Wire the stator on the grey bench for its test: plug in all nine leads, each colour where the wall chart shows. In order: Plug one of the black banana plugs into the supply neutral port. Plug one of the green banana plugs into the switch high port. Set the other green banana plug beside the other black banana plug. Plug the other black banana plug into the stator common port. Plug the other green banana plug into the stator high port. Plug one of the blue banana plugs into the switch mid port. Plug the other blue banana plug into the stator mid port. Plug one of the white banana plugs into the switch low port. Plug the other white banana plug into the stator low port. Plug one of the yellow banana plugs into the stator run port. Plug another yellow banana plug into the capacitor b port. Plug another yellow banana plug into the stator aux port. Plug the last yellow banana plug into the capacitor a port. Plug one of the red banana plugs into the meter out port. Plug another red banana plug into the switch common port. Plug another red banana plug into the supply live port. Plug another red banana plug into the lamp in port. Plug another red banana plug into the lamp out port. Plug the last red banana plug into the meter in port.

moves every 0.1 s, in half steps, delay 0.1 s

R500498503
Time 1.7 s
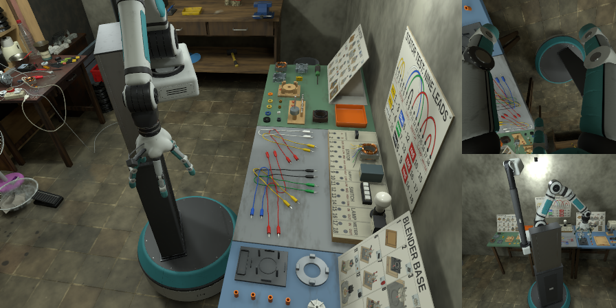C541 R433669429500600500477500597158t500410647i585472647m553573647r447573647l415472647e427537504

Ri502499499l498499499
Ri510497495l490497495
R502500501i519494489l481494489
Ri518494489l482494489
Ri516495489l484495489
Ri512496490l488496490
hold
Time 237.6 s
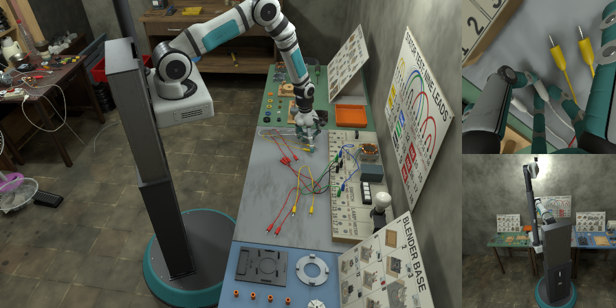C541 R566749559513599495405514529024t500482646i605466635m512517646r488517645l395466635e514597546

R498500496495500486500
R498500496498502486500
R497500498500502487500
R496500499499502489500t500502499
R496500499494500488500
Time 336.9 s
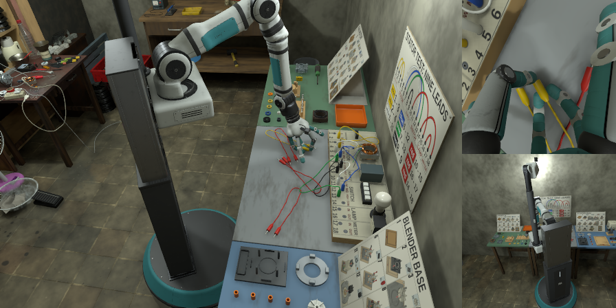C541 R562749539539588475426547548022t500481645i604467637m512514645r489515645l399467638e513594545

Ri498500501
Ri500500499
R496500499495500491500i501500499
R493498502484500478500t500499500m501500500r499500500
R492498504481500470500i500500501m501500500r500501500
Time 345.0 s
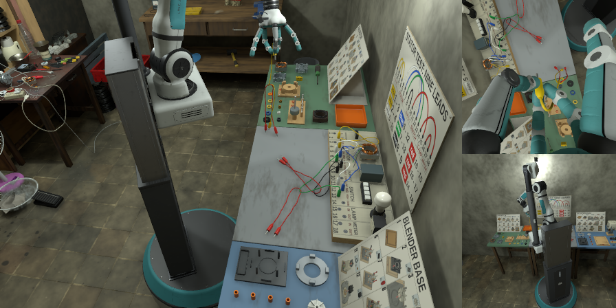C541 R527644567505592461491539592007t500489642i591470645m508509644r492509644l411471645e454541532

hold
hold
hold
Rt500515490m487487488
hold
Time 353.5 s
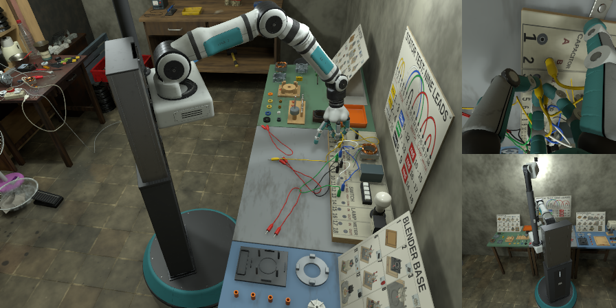C541 R594738545508598484553482417007t500489643i591470645m507508643r491508643l411471645e519604537

R497510498
R497516498
R497518500
R495518504
R495522504
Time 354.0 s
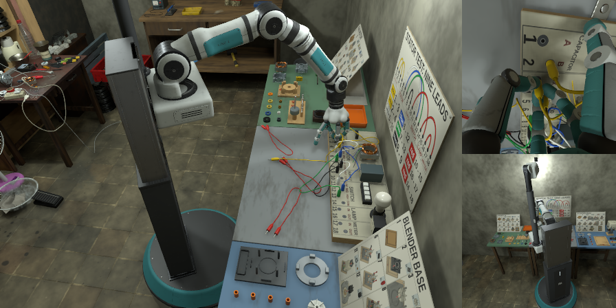C541 R594740545509598484553482417006t500490642i591470645m507508643r491509643l411471645e519605538

R494524501t500521484r515484486
R492526497
R491528498
R490528503
R495522504
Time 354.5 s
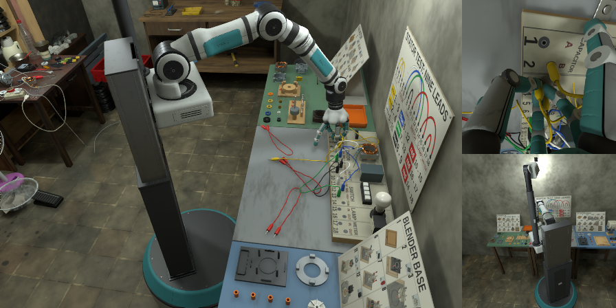C541 R593742545509598483553481417007t500491642i591470645m507509643r491509643l411471645e520607538

R496520502
hold
hold
R497510500t500510493m493490493r508490493
R498500499t500499500m500499500r500499500
R498498499m500501500r500501500
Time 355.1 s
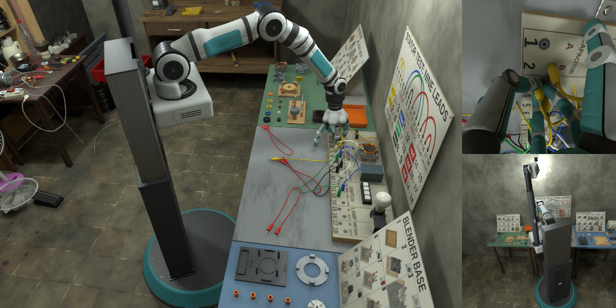C541 R594742545509598484553481417007t500491641i591470645m506510644r490510644l411471645e520607538

Rr500501500
R497496500t500500499m500501499
R498492499m501500499r500500499
R498484499t500498500m501501499r500501499
R497476498500500503500t500497500r500501499
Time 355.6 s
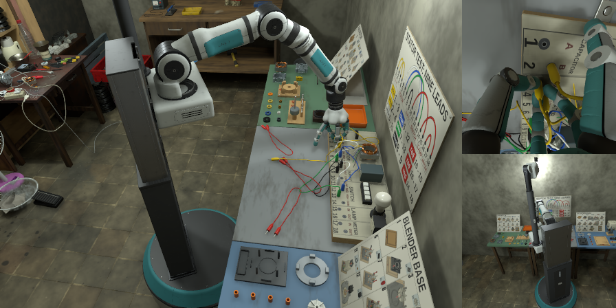C541 R594741545508598484553482417012t500489641i591470645m508512644r488512645l411471645e519606538

R498466499500502510500t500498500
R500460497501502518500i502500499m501501501l498500499
R499452494500502526500t500496503i512497493m503504502r499502502l488496494
R495448494500502533500t500494504i516495489m504505502r499504502l487496492
R491444493500502533500t500493504i516495489m504505502r499504502l487496492
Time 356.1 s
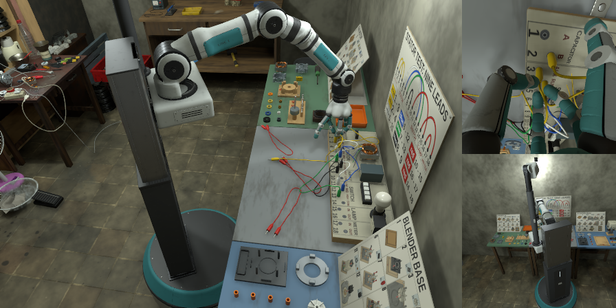C541 R593732545496599484554489417016t500486642i593470644m509513644r488513644l408470644e519604537

R487442490501502528500t500495503i511496491l488496491
R486438489501502518500t500496501i508497494r499502501l490497492
R483444489t500499501i505498495m500500501r500500501l492497493
R467468487500508497500t500502499i503499497m500499500r501500500
R447496484499516492500t500507497i498501501m497496498r503496498l500500501
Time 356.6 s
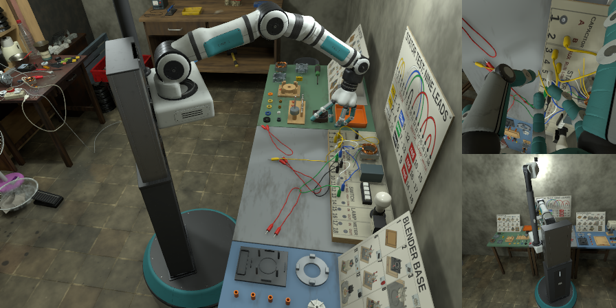C541 R590716543476596485554500416028t500478646i611464631m513518646r487517646l390464632e519602534

R426510481500524490500t500501500i501500499m500499500r501500500l498500499
R409514477500528487500t500498501m500500501r500501501l499500499
R394516473501532486500i502499499
R385516472502536484500
R379518469505540486500r499500500
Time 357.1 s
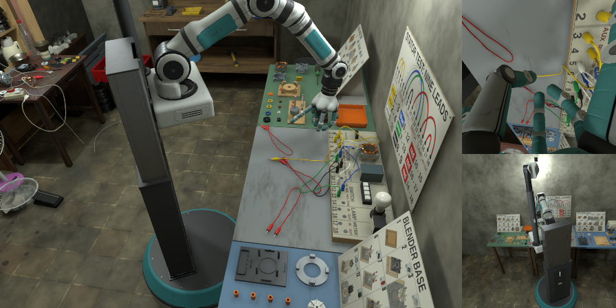C541 R569719538483598489533495406025t500480646i613464629m512517647r488517647l388464630e511582531

R375520469508542486500
R376526467508540486500
R382532469505538486500
R404546476503532490500
R429556483502526491500
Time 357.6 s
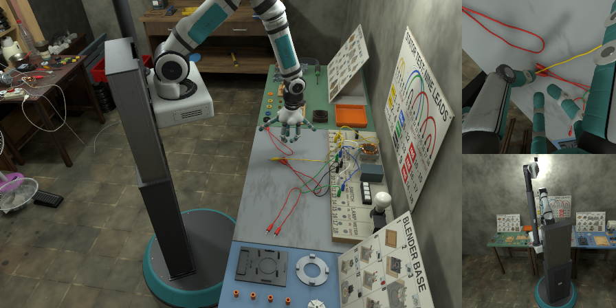C541 R536726530496600499495499400026t500479646i612463629m512517647r488517647l387464629e502568526

R451556488501516496500
R468546493501506498500
R484528495
R492508497
hold
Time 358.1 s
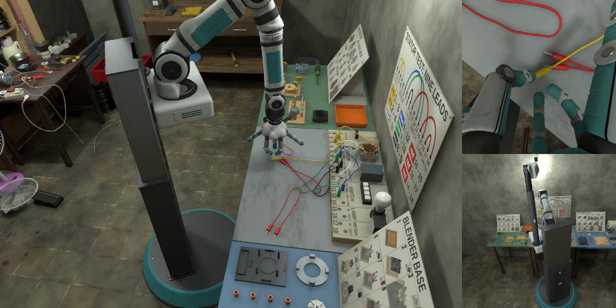C541 R525739527500600500482500402026t500479646i612463630m512517647r487517647l387464629e508575525

R498498499
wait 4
R498500499
hold
hold
hold
R501516496498506499500
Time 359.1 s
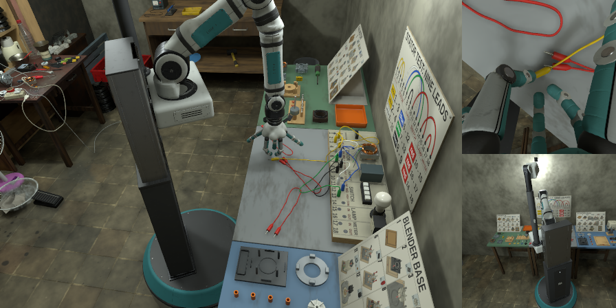C541 R524739527500600500482500402026t500479646i612463630m512517647r487517647l387464629e508575525

R501534493498508499500
R499538494500506500500
R500532497
R500524497
R498516499
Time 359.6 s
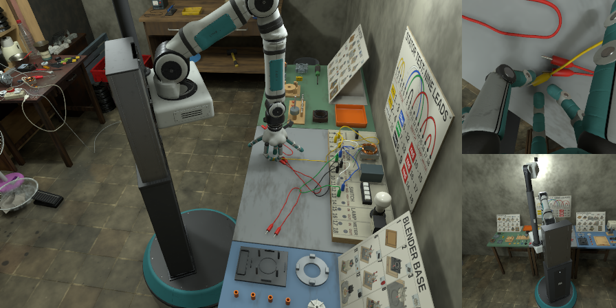C541 R525746526500600500478500402026t500479646i612463630m512517647r488517647l387464629e512582525

R498510499
R498506499
hold
hold
Rt500501500m499498500r501499500
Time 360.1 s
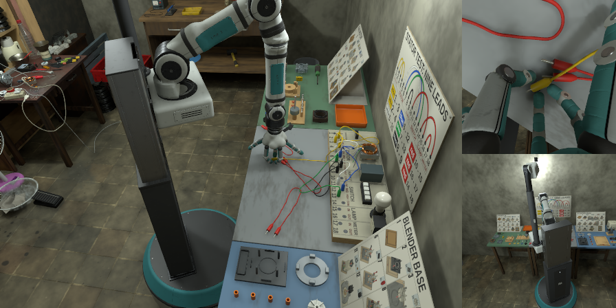C541 R525749526500600500478500402026t500479646i612463630m512517647r488517647l387464629e514585525

Rt500504500m497496500r503496500
hold
Rt500504500m496496500r503496500
Rt500504501m496495500r503496500
Rt500504501r503496500
Rt500505500m496495499r504495499
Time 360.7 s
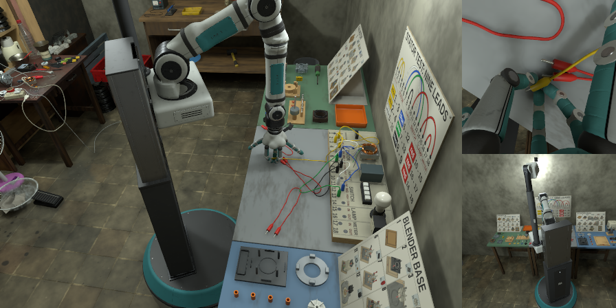C541 R525749526500600500478500402014t500484647i612463630m508512647r491512647l387464629e514585525

Rt500502499m499498499r501499499
Rt500505496m497496497r502497497l502500502
Rt500508495i496502504m496494496r504495496l505501504
Ri493503506l506502505
Ri493503506r503495497l506502505
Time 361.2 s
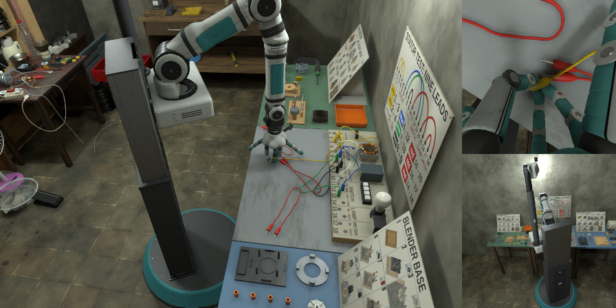C541 R525749526500600500478500402010t500486647i611464631m507510647r493510646l390464631e514585525

Ri493502505l506502505
Ri494502505l506502505
Ri494502504r502496498l506502504
Ri494502504m497494497l506502504
R498498496l506502504
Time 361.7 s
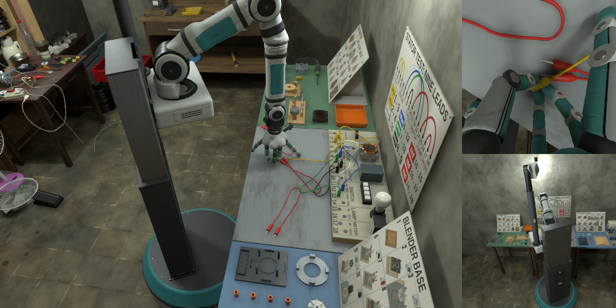C541 R525749526500600500478500402010t500486647i601468639m507510647r492510646l399467638e514585525

R494498485500496500500i495501503l507502504
R488498473500492500500i495501503m497494496l507502504
R482500461500486500500i495501503l507502504
R480500454500478500500
R480498451498474499500
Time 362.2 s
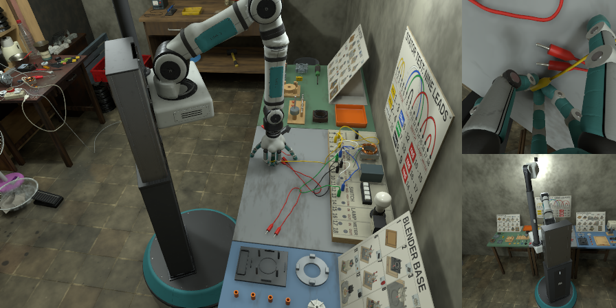C541 R522750520500600500486500401010t500486647i594469643m507510647r492510646l408470644e514585520

R481498450498474499500m498494497l502501501
R480500451500476500500
R482500455500476500500
R484500462500482500500
R488500473500490500500m496495496r503496497
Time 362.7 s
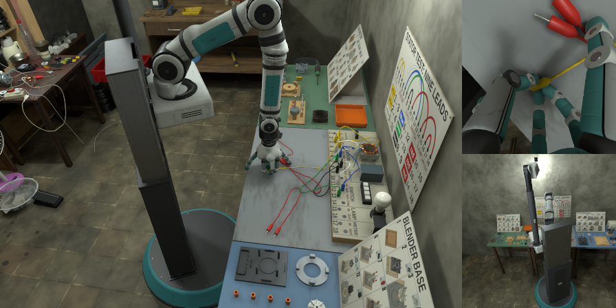C541 R517750507500600500510500400010t500486647i593470644m507510647r492510646l410471645e514585508

R493500487t500504497i505499497m499498497r501498498l494498497
R496500495t500497499i514496491m503503499r498503500l487496492
Rt500493500i515495490m506507500r495507501l482494489
Rt500493501m506507501r495507501l484495489
Ri506498495l488496490
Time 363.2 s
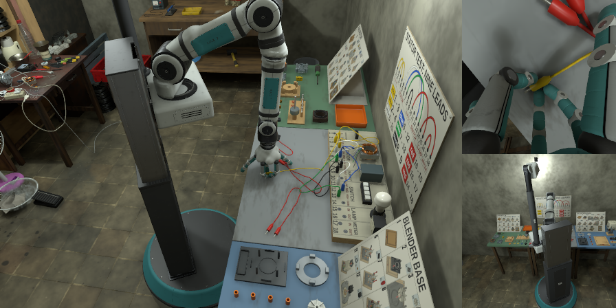C541 R516750504500600500513500401019t500482646i606466636m510514646r490514646l396466637e513585504

Rt500498500i504499497
Ri504499497m500501500
Ri504499496
hold
Ri503499497
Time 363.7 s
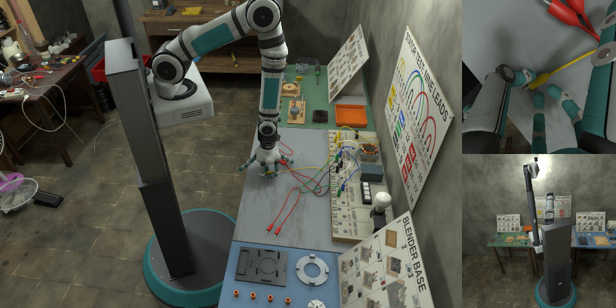C541 R516750504500600500512500401027t500478646i610464632m512518647r487518647l392465633e513585504

Ri503499498l496499496
hold
Ri503499497
hold
Rl496499496
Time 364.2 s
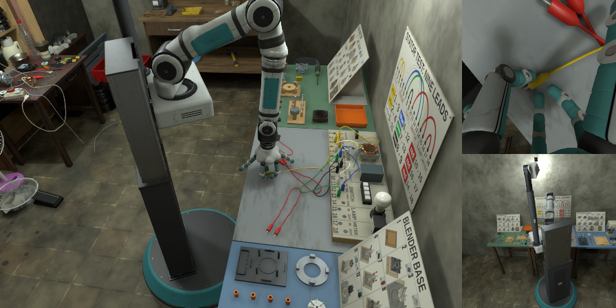C541 R516750504500600500512500401027t500478646i612464630m512518647r487518647l392465634e513585504

hold
hold
R498490499t500496500m503503500r497503500
R498480499r496504500l496498496
R498470499500498500500t500496500r497503500
R497466500500494500500m501502500r499502500
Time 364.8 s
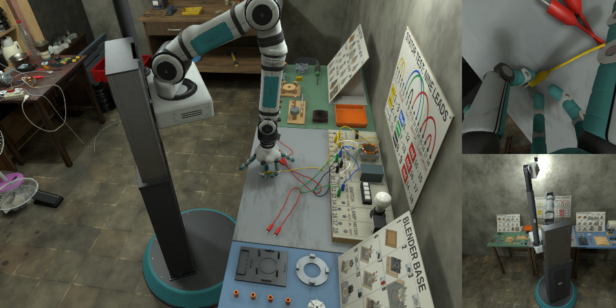C541 R516748504500600500512500401032t500476646i613463629m514519646r486519646l392465634e512583505

R499474502499482502500
R500486500500468503500
R498492499500458503500l496499496
R498490499500450503500
R498488499502444504500
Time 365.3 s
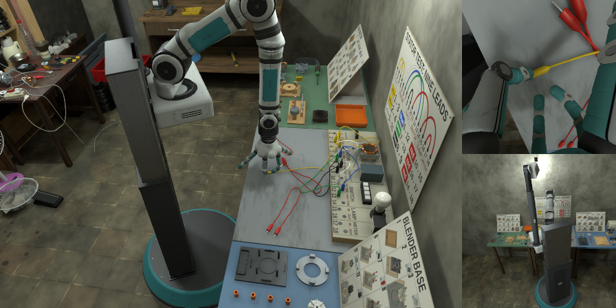C541 R516742504499600500534501406036t500474646i613463629m515521646r485521647l391464633e509578505

R500486500502442504500
R501486498504442505500
R500488497504440505500
R501488498504440505500
R501488498504440505500
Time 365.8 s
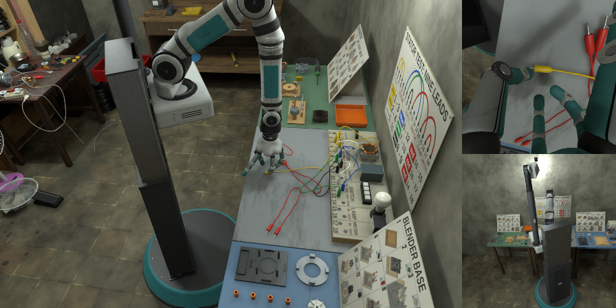C541 R516739504494600500578504438036t500474646i613463629m515521646r485521647l391465633e507575506

R502494497502440507500
R504502495502440507500
R505506496504444505500
R504506495505450504500
R502506497503462502500
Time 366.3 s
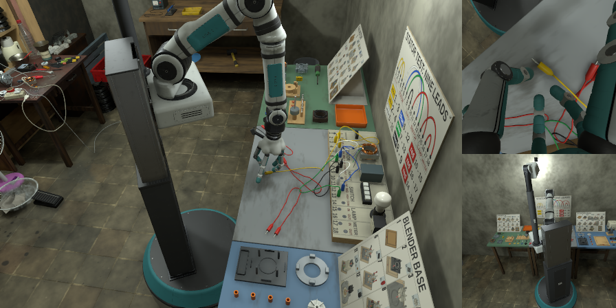C541 R517738504489599498599511490036t500474646i613463629m515521646r485521647l391465633e508576507

R500508497503474502500
R497506500502484501500
hold
R497498500500500500500
R498498499
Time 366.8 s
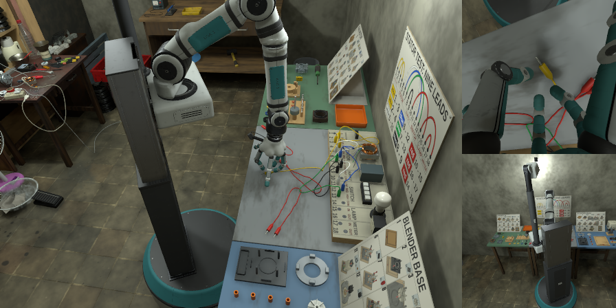C541 R518740503488599498598512513036t500474646i613463629m515521646r485521647l391465633e509577507

hold
R499500502
R496514512
R492528519500498500500
R493534515
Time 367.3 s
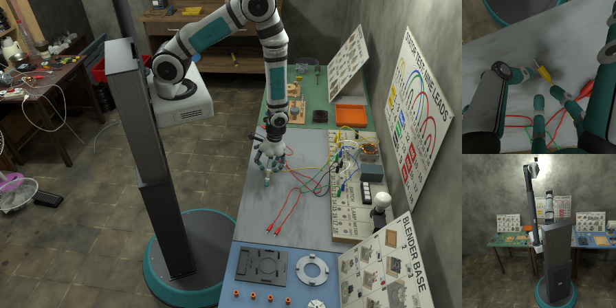C541 R517742505487599498598513513036t500474646i613463629m515521646r485521647l391465633e510579507

R498532506
R500524500
R503516500t500501500m500499500r501499500
R503510500t500505500m498496500r503496500
R500506500
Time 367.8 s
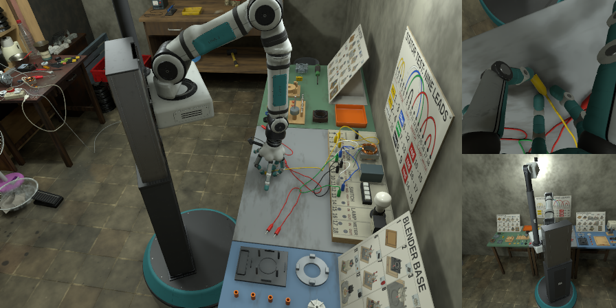C541 R518749506488599498598513514034t500474646i613463629m515520646r485520646l391465633e514586509

Rt500505500m497498501r503498501
R493504499t500501499i499500501m499501500r501500500
Rt500503498i496501504m498499499r502499499l498499499
R491504498i495502505l501500500
Rl501500501
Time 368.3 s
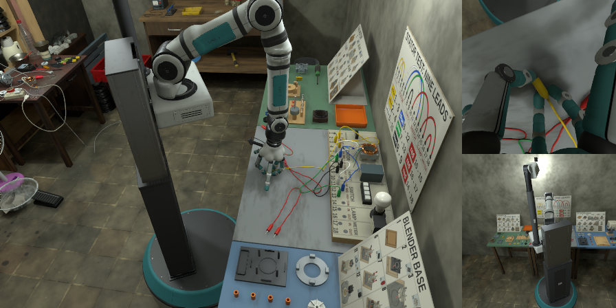C541 R518750506488599498598512514026t500479645i612464630m513517645r488516646l390464632e514586509

R491502498t500503500i497501503r501499500l504501503
Rt500502500i498501502l506502505
R493502499500500503500l504501503
R496500499499500512500l503501502
R498500499496500525500i499500501l502501501
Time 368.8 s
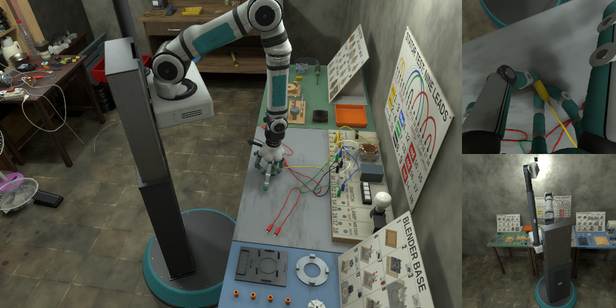C541 R516750506486599498598514514023t500482645i607465634m512517645r489516645l396466636e514586509

R503498500495500532500l502501502
R502498501497500533500l502501501
R502498501495500532500
R503498500495500532500l500500499
R503498500497500520500l499500500
